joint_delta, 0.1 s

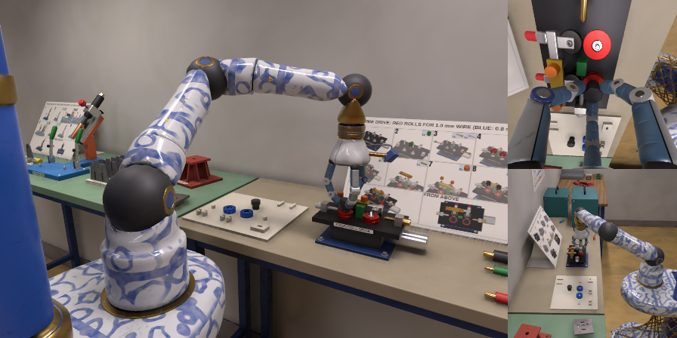R joints -22 56 -83 96 57 82 136, 481 -215 98, 0 1 -100, -91 42 0, 24, tips 0 -19 147, 17 11 147, -18 10 147. Torso joints 502. Base. Camera -300 -450 389, 82 52 -26, 53 -85 -2

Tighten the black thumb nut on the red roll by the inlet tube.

R501501500498499502504503t500497500i500501500m499499500 B500500500
